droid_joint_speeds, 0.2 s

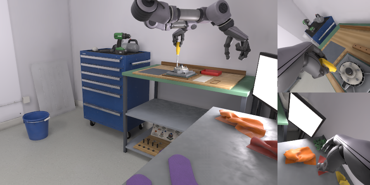R joints -21 28 114 11 -57 26, 380 -400 1120, 0 0 -100, 98 -18 0, 41, tips 15 19 124, 23 75 126, 5 75 125, -11 40 66, -27 38 59. L joints 9 6 84 -27 -111 111, 383 413 1107, -3 -2 -100, 50 -87 0, 20, tips 15 -28 124, 22 -64 125, 5 -63 125, -12 -43 56, -28 -40 50. Torso joints 795. Base. Camera -206 -1330 1243, 15 95 -29, 99 -15 1

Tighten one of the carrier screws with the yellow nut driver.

[0.00, 0.00, 0.00, 0.00, 0.00, 0.00, 0.57, 0.000, 0.000, 0.000, 0.000, 0.000, 0.000, 0.000, 0.000, 0.000, 0.000, 0.000, 0.000, 0.000, 0.000, 0.000, 0.00, 0.00, -0.01, 0.00, 0.00, 0.00, 0.94, 0.000, 0.000, 0.000, 0.000, 0.000, 0.000, 0.000, 0.000, 0.000, 0.000, 0.000, 0.000, 0.000, 0.000, 0.000, 0.000, 0.000, 0.000, 0.00]
